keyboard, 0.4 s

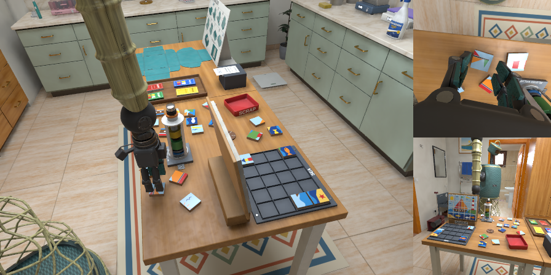R -189 598 545, 0 100 0, -2 0 100, 55. Base. Camera 653, -4 63 77, 100 6 0

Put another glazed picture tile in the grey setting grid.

> a3 f8 e1
